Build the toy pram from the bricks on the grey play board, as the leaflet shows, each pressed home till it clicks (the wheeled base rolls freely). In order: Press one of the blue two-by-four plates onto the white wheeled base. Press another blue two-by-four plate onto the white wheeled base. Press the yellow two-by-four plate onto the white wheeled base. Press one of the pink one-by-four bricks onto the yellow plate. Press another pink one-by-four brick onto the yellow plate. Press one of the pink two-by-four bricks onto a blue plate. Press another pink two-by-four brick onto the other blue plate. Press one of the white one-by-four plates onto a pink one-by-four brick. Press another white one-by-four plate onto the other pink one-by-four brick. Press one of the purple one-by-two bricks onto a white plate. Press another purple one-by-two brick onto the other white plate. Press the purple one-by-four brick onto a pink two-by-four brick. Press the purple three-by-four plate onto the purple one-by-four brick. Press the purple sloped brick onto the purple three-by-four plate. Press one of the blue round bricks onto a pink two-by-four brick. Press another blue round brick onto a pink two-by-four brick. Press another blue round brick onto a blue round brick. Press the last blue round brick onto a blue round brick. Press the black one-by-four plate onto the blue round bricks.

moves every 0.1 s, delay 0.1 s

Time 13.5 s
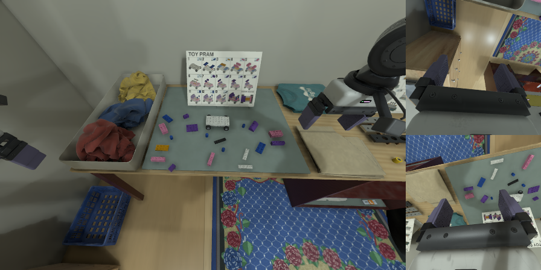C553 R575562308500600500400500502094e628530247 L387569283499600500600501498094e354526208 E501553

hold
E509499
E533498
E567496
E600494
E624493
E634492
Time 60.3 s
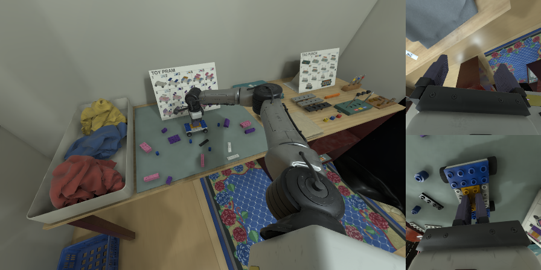C547 R487637402500600500469500595013e561574371 L409576150500600500537501593094e468533092 E431547

R501510501
R501513501
R501515501
hold
hold
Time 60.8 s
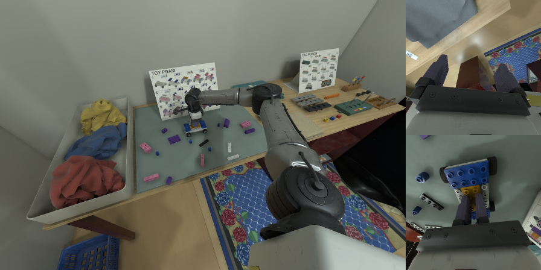C547 R487637402500600500469500595013e561574371 L409576150500600500537500593094e468533092 E431547

R502512501
R502508501
R502503501
R502499501
R501496501
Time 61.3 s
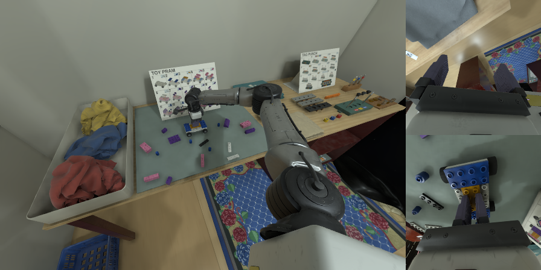C547 R488637402500600500469500595013e561574371 L409576149500600500537501593094e468533092 E431547

R500493500
R499494500
hold
hold
hold
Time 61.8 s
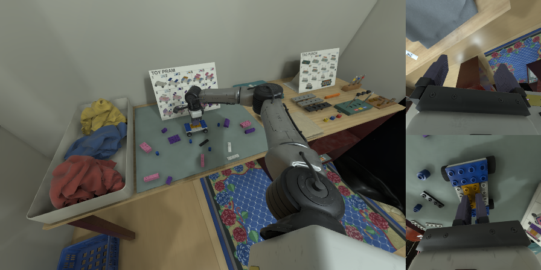C547 R488635402500600500469500595013e562574371 L409576149500600500537501593094e468532092 E431547

R501498497
R502497492500501500540
R504497480500504500540
R506499467500506500540
R509500453500507500540
R511500445500508500540
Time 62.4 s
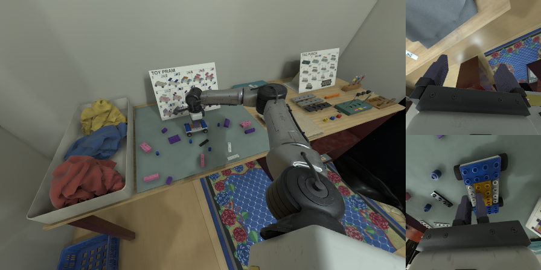C547 R489633392500600500475499597022e568574369 L409576150500600500537501593094e468533092 E431547

R511500441499509500540
R511500441499509500540
R511502441499509499500
R511504442499509499500
R510510448499508500500
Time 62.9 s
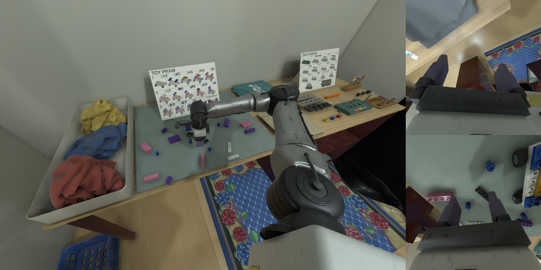C547 R495634362500600501491499600067e576574368 L409576150500600500537500593094e468533092 E431547

R508515458500506500500
R505514473500504500500
R502509486499502500500
R501504496
R501502499
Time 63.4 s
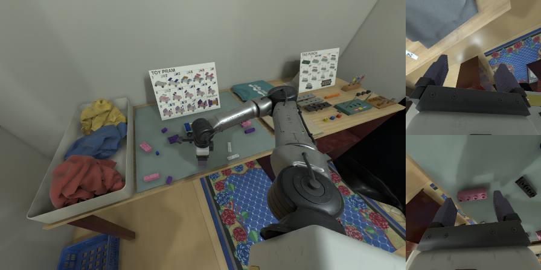C547 R498639346500600500499500600075e575575368 L409576150500600499537501593094e468533092 E431547

hold
hold
hold
R500504500
R500507500
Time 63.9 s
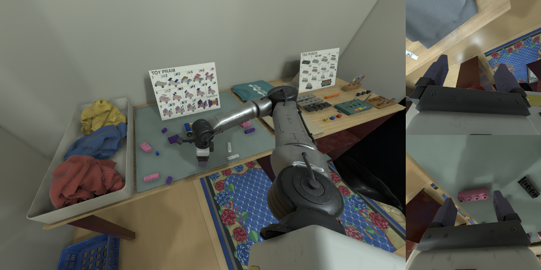C547 R498640346500600500499500600075e575575368 L409576150500600500537501593094e468533092 E431547

R500509499
R500509499
R500508500
R500505501
R500502501
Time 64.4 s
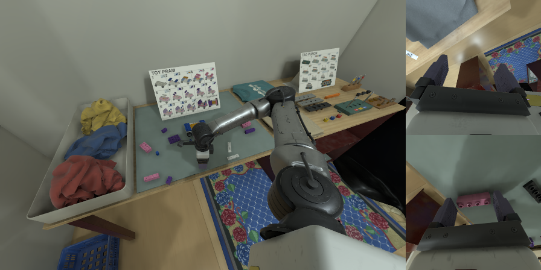C547 R498644346500600500499500600075e574576368 L409576150500600500537501593094e468533092 E431547

hold
R500500500500500500479
hold
hold
hold
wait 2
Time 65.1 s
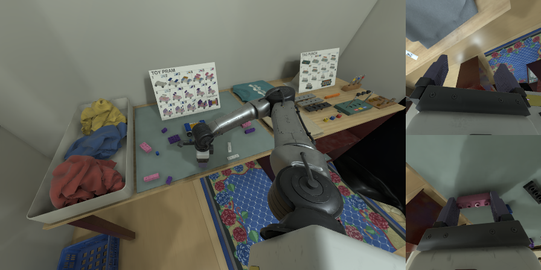C547 R498644346500600500499500600063e574576368 L409576150500600500537501593094e468533092 E431547

hold
hold
R499494503500503500500
R499485508500506500500
R497473521500515500500
R494467535500524500500
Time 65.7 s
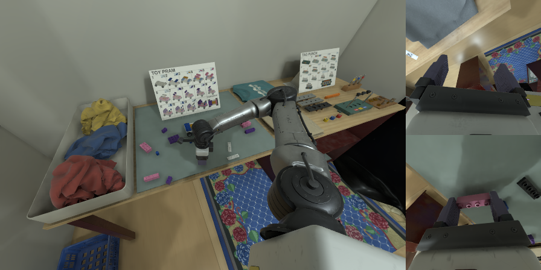C547 R498638350500600500510500600063e576575368 L409576149500600499537501593094e468533092 E431547

R491473547500533500500
R490484555500540499500
R489494559500543499500
R489499560500543500500
R489501557501541500500
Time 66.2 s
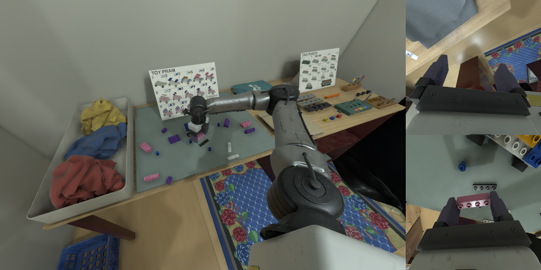C547 R493630378500600499572501570063e573574368 L409576150500600500537501593094e468533092 E431547

R490501553501537500500
R492502540501528500500
R495504527501519500500
R498505513501510500500
R499505505
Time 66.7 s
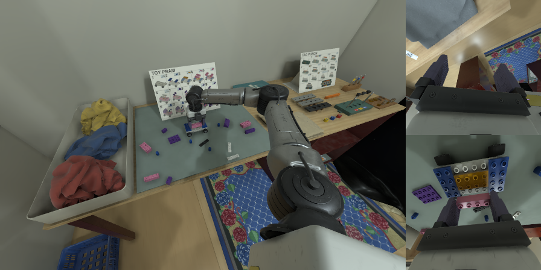C547 R490631397500600499595500531063e566575370 L409576150500600500537501593094e468533092 E431547

hold
R500501500500500500500
hold
hold
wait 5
R500502499
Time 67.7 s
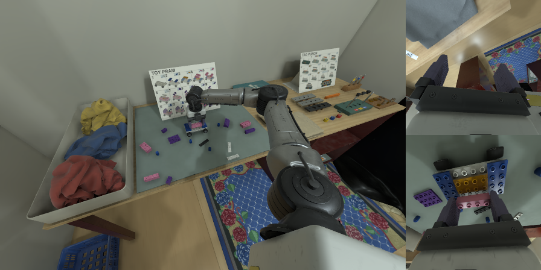C547 R489632397500600499595500531063e566575370 L409576150500600500537501593094e468533092 E431547

R500505499
R500506499
R500505500
R500504500
R500504500
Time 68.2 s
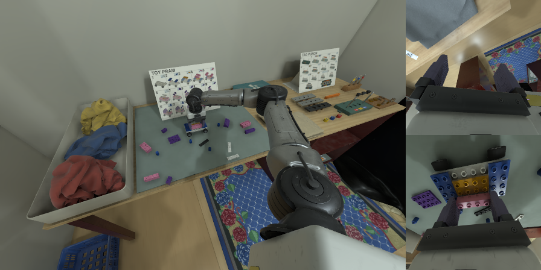C547 R489634397500600499595500531063e566575370 L409576150500600500537501593094e468533092 E431547

R500504500
R500503500
hold
R500501500
hold
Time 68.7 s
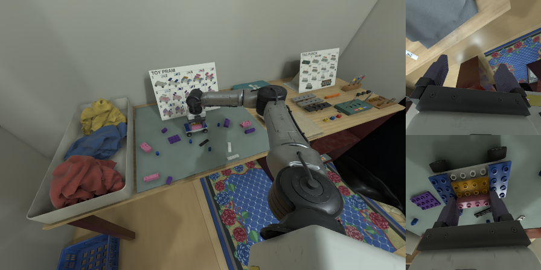C547 R489635397500600499595500531063e565575370 L409576150500600500537501593094e468533092 E431547

hold
R500503500
R500505500
R501507500
R501508500
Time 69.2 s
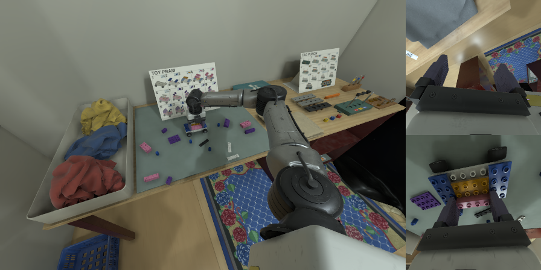C547 R489636396500600499595500531063e565576370 L409576150500600500537501593094e468533092 E431547

R501507500
R501506500
R501504500
R501503500
R501501500
